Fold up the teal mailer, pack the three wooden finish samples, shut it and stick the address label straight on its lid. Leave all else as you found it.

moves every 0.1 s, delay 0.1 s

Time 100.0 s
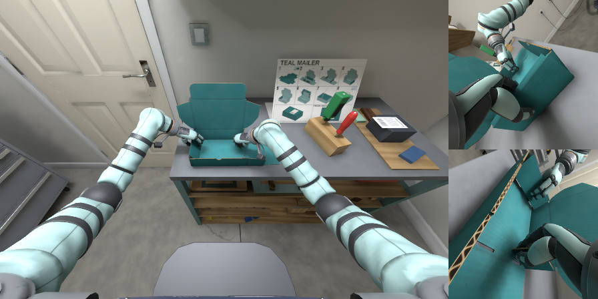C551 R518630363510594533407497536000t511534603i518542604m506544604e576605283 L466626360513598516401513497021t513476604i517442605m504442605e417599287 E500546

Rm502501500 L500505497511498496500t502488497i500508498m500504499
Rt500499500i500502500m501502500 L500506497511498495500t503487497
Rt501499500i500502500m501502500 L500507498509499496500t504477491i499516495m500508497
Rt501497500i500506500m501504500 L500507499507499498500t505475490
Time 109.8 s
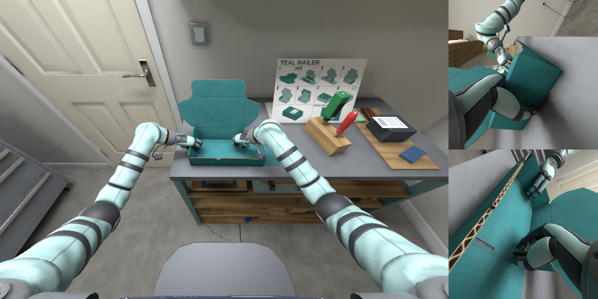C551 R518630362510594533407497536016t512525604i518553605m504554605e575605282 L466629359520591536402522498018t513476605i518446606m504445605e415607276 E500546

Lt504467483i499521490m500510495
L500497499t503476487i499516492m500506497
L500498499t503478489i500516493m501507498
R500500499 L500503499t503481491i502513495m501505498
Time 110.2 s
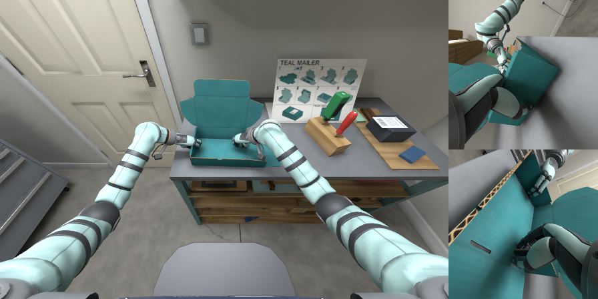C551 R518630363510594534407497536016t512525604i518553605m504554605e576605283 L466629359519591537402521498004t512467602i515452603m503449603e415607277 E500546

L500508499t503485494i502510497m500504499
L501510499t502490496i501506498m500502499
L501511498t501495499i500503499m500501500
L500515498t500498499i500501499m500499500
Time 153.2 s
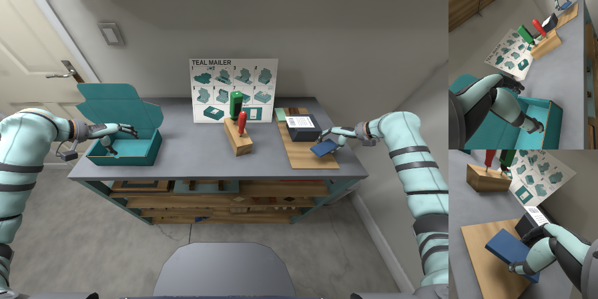C551 R602614350482598491453500588043t512511604i517567605m504568605e617588264 L413597336511598514437517424073t513503604i517419605m503418605e378590251 E500546

R484473476505504498500
R478480469507505496500
R474485464509506495500e506508464
R471489460510507494500e502512462
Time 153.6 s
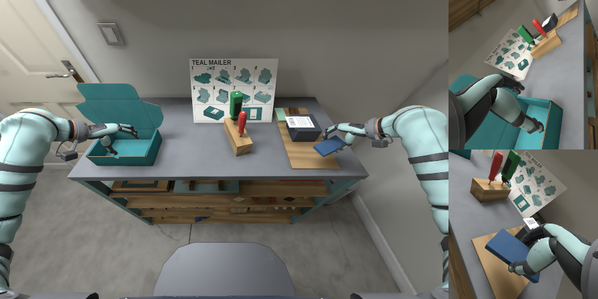C551 R596602340487599499458496591043t511511604i517567605m504568605e622587253 L413597336511598514437517424073t513503604i517419605m503418605e378590251 E500546

R471492462510507494500e499512465
R481495476506505497500
hold
R500499499t505541485m500483495
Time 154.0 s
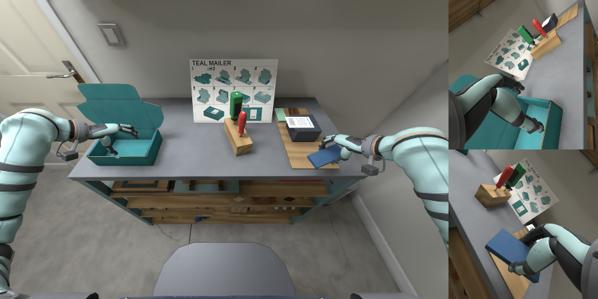C551 R586599327496599513467486593043t511511604i517567605m504568605e623591240 L413597337511598514437518424073t513503604i517419605m503418605e378591252 E500546

hold
hold
hold
B500502500
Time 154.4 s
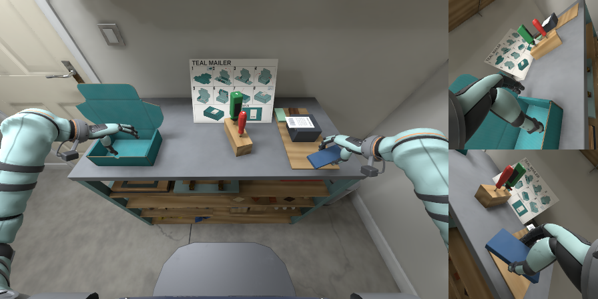C551 R585599326495599513467486593043t512511604i517567605m503568605e623591239 L413597337511598514437517424073t513503604i517419605m503418605e378591251 E500546

B500510500
B500521500
B500531501
B501541501
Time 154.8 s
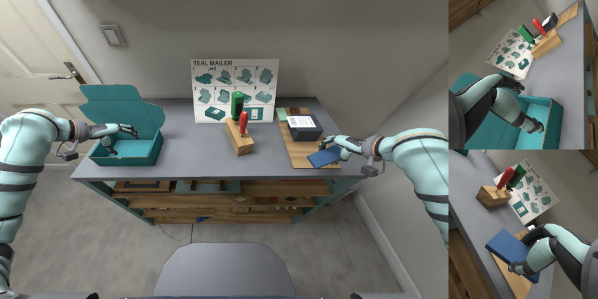C551 R585600326494599513467486593043t512511605i517567605m503567605e620591240 L412597337510599514437517424073t513503604i517419605m503418605e376591251 E500546

B501550500
B501556500
B501561501
B500565501
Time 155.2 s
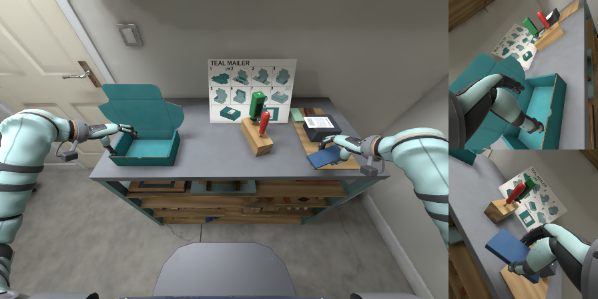C551 R585599326495599513467486593043t512511605i517567605m503567605e623591240 L413597337511598514437517424073t513503604i517419605m503418605e378591251 E500546

B500566501
B501566501
B501564501
B501559501
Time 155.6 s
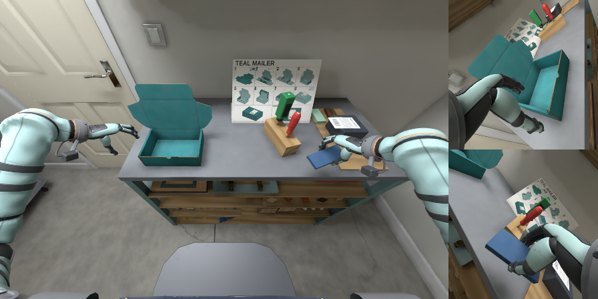C551 R586599326495599513467486593043t512511605i517567605m503567605e623591240 L413597337511598514437517424073t513503604i517419605m503418605e378591251 E500546

B501553501
B500545500
B500537500
B500527501
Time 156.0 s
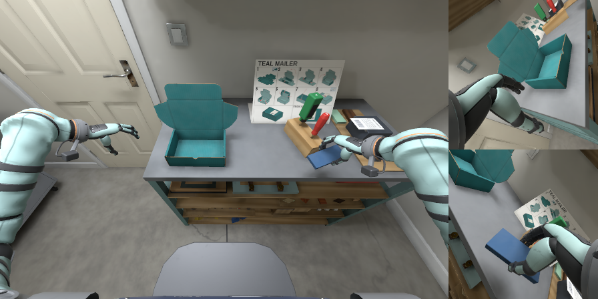C551 R586599326496599513467487593043t512511605i517567605m503567605e624591239 L414598336511598513437518424073t513503604i517419605m503418605e380591251 E500546

B500516501
hold
hold
R503500499
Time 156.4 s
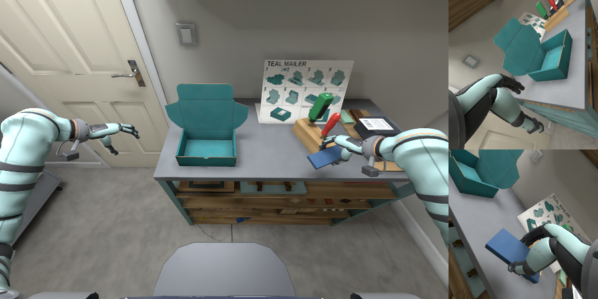C551 R586599326496599513467486593043t512511605i517567605m503567605e625591239 L414597337511598514437518424073t513503604i517419605m503418605e380591252 E500546

hold
hold
R474499506499502501500
R451502513498504502500e491504536
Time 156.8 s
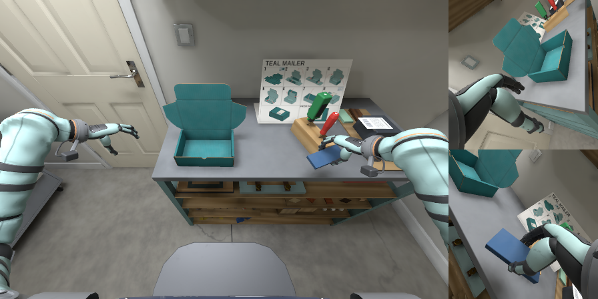C551 R585599326495599513467486593043t512511605i517567605m503567605e622591240 L413597337511598514437517424073t513503604i517419605m503418605e378591251 E500546

R444502515498505503500e484507544
R445502515498505503500e479508546
R444502515498505503500e473509547
R444501514498505503500e467510546
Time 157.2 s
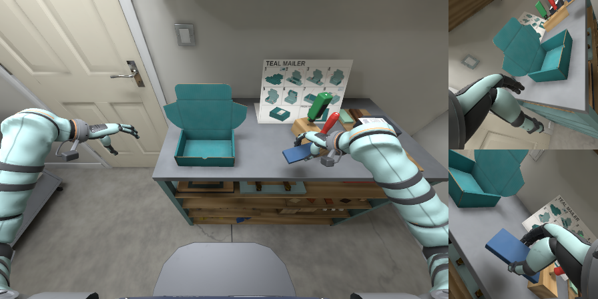C551 R563601333493599509474489596043t512511605i517567605m503567605e617593257 L413597337511598514437517424073t513503604i517419605m503418605e378591251 E500546

R444501514498505503500e462509544
R444502515498505504500e458508540
R443502515498505504500e455506537
R443501514498505503500e452504533
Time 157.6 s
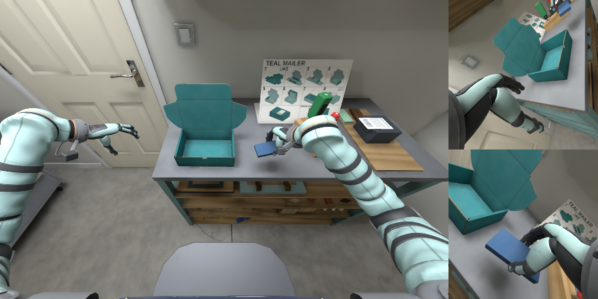C551 R539603339489599506482492598043t512511605i517567605m503567605e601597276 L413597336511598514437517424073t513503604i517419605m503418605e378591251 E500546

R445501514498505503500
R445502514498505503500
R444502514498505503500
R444502514498505503500
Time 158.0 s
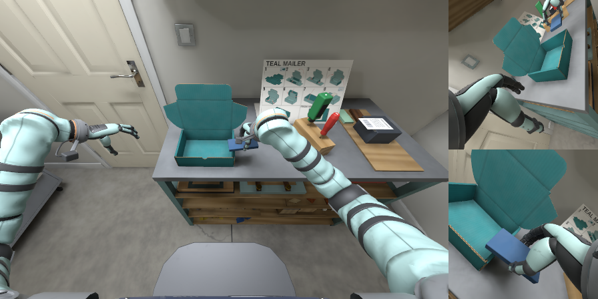C551 R514604346486599503490496599043t512511605i517567605m503567605e580598289 L413597336511598514437517424073t513503604i517419605m503418605e378591251 E500546

R446503514499505504500
R449504513499504504500e460485515
R457510511499504503500e474479516
R468516509499503502500e484480514
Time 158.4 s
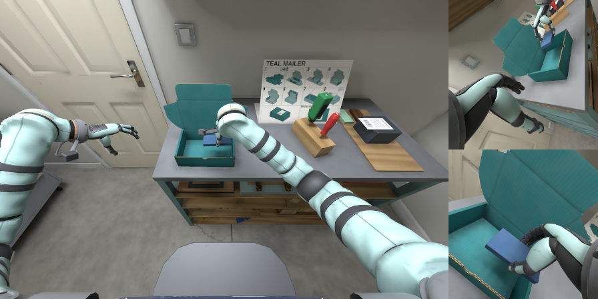C551 R490607352482598500497499600043t512511605i517567605m503567605e560593296 L413597336511598514437517424073t513503604i517419605m503418605e379591251 E500546

R482524505500502502500e491492505
R492531502e496504497
R498535500e499510493
R501533498500500501500e500511493
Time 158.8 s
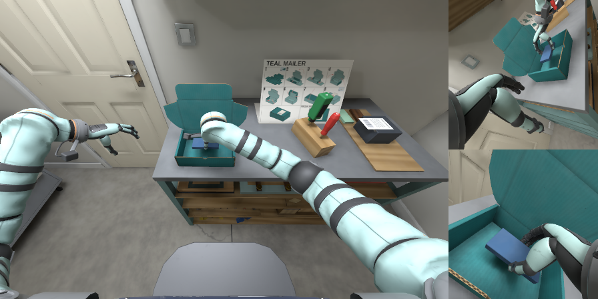C551 R480617355480598500501500600043t512511605i517567605m503567605e555589299 L414597336511598514437517424073t513503604i517419605m503418605e379591251 E500546

R501526498e500508495
R501517499t504532491i500478495m500487497
R501508499t501511499i500492499m500495499
Rt500499500i500501500m500501500
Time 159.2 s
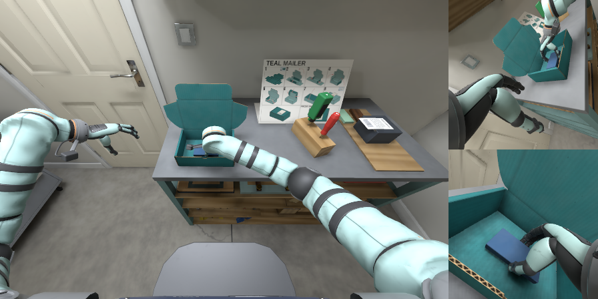C551 R480629355480598500501500600043t512511605i517567605m503567605e555593296 L414597336511598514437517424073t513503604i517419605m503418605e379591251 E500546

Rt499499500
Rt499499500i500502500m500502500
Rt500499500i500502500m500503500
Rt500496499i500506500m500506500
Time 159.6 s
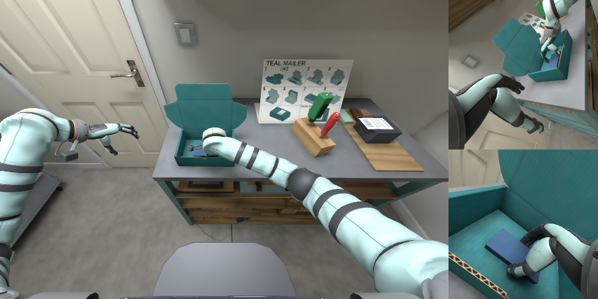C551 R480630355480598500501500600049t512508605i517569605m503569605e555593296 L414597336511598514437517424073t513503604i517419605m503418605e379591251 E500546

Rt500492499i500509500m500508500
Rt500495500i500505500m500505500
Rt501498500i500501500m500501500
Rt501501501i500498500
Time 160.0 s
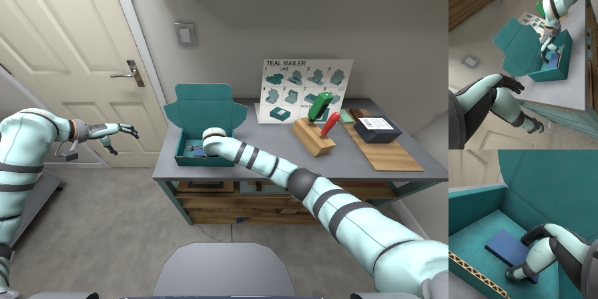C551 R480630355480598500501500600062t513502604i517576605m503576605e555593296 L414597336511598514437517424073t513503604i517419605m503418605e379591251 E500546

Rt500502500
hold
Rt500501500
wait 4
R503489499
R504477499
R503467497
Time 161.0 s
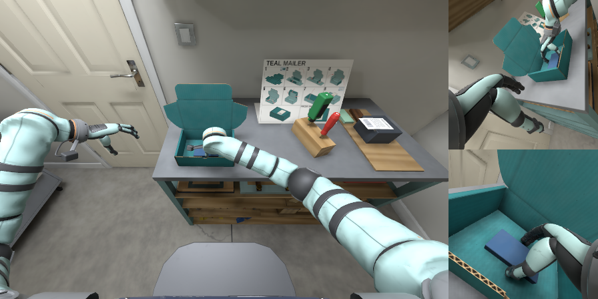C551 R480629355479598500501500600059t513504604i517575605m503576605e556593297 L414597336511598514437517424073t513503604i517419605m503418605e379591251 E500546

R502460495e502488508
R504457494501499500500e505482511
R508456492501498500500e508483510
R517458490501495499500
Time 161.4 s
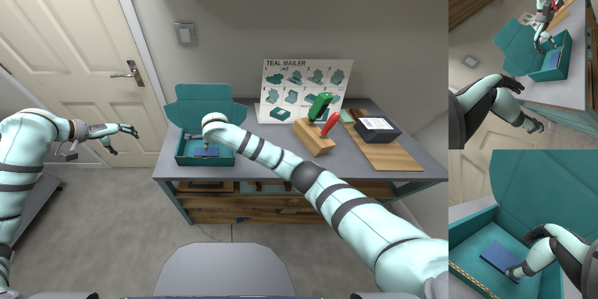C551 R481613354479598501500499600059t513504605i517575605m503576605e557588300 L414597336511598514437518424073t513503604i517419605m503418605e379591251 E500546

R527461488502491498500
R536464487503488497500
R543466485504486496500e543488500
R547468484504485496500e550482498
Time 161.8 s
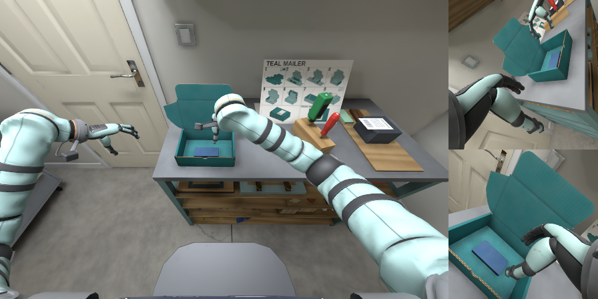C551 R494594349482598503485495599059t513504605i517575606m503576605e573582302 L414597336511598514437518424073t513503604i517419605m503418605e379591251 E500546

R548469483504484496500e550482493
R548468483504484496500e546484488
R548467483503484496500e544484485
R548468483503484496500e542484482
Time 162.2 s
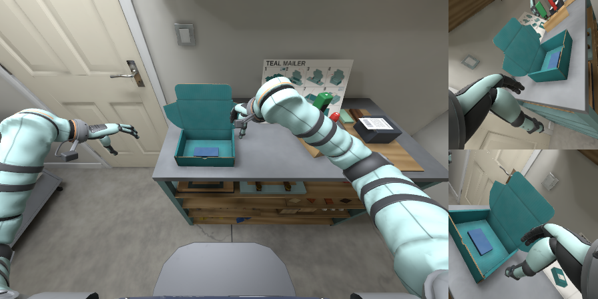C551 R512582343486599506465489593059t513504605i517575606m503576605e589577299 L413597336511598514437518424073t513503604i517419605m503418605e378591251 E500546

R548469484504484496500e540485479
R548468484504484496500e537485477
R545470485503485496500e532486478
R528481490502490498500
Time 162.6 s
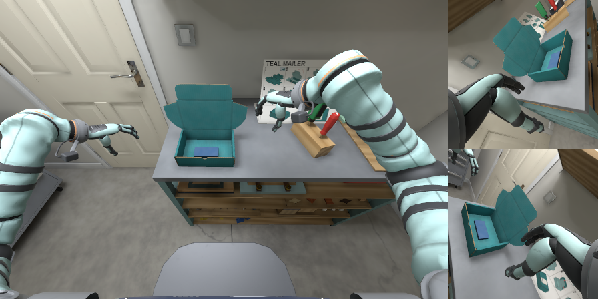C551 R535567335490599510441486580059t513504605i517575606m503576605e610569287 L413597336511598514437518424073t513503604i517419605m503418605e378591251 E500546

R510493496
hold
hold
hold
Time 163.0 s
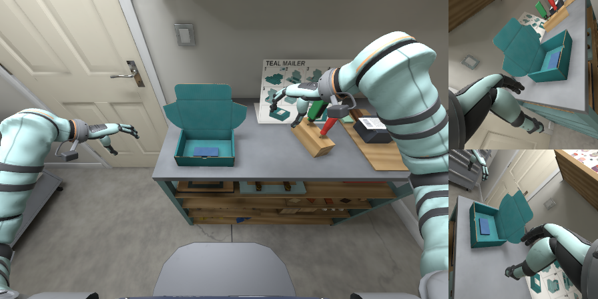C551 R540564334490599511436485576059t513504605i517575606m503576605e612569286 L413597336511598514437517424073t513503604i517419605m503418605e378591251 E500546

hold
B500498500
B501493501
B501485503
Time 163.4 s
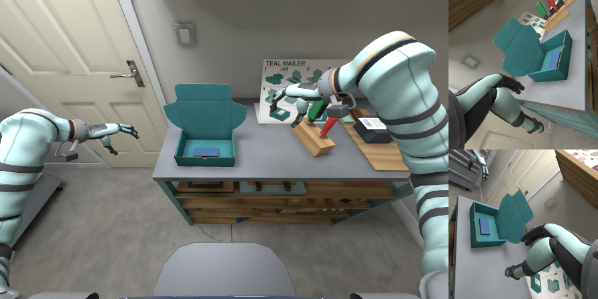C551 R540564334491599511436486576059t513504605i517575606m503576605e612568286 L413597336511598514437518424073t513503604i517419605m503418605e379591251 E500546

R504499500500500500500 B501477504
B502469505
R505499498 B503462506
B503455507
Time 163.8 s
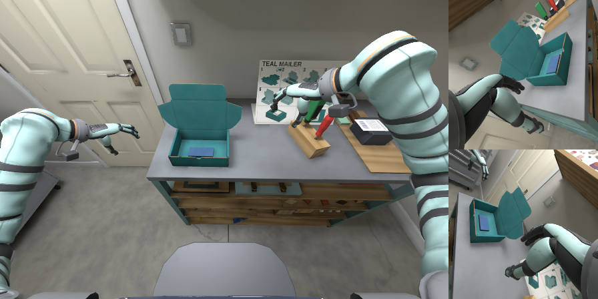C551 R541564334491599511436486576059t513504605i517575606m503576605e613568286 L414597336511598514437518424073t513503604i517419605m503418605e380591251 E500546

B504449508
B504444508
B504440509
B505436510
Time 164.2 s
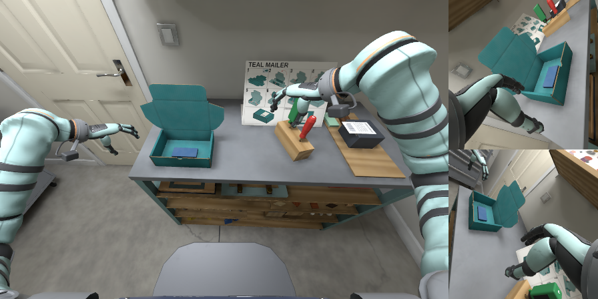C551 R540564334491599511436486576059t513504605i517575606m503576605e613568286 L414597336511598514437518424073t513503604i517419605m503418605e379591251 E500546

B505433511
B505431511
B505430511
B505429511
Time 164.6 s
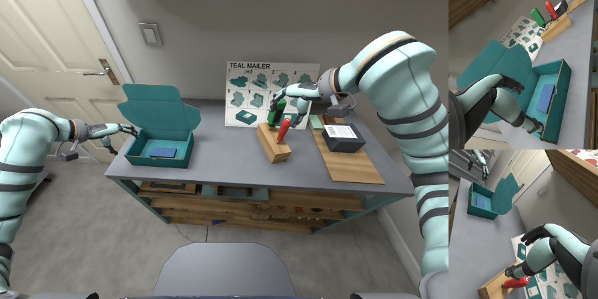C551 R540564334491599511436486576059t513504605i517575606m503576605e612568286 L413597336511598514437517424073t513503604i517419605m503418605e378591251 E500546

B505431510
B505433510
B505436510
B505439510
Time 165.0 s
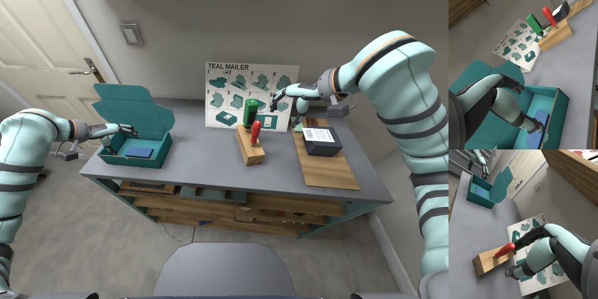C551 R540564334491599511436486576059t513504605i517575606m503576605e611568286 L413597336511598514437517424073t513503604i517419605m503418605e378591251 E500546

B504443509
B504449508
B503455507
B503462506
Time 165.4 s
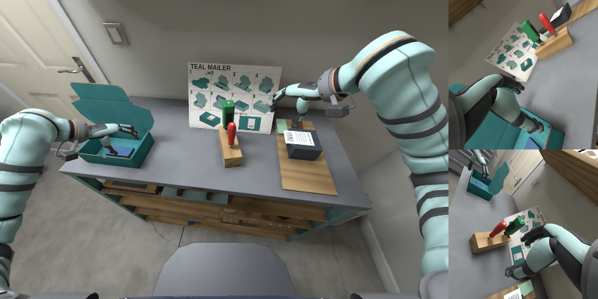C551 R540564334491599511436486576059t513504605i517575606m503576605e611568286 L413597336511598514437517424073t513503604i517419605m503418605e377591251 E500546

B502469505
B501476504
B501484502
B501492501
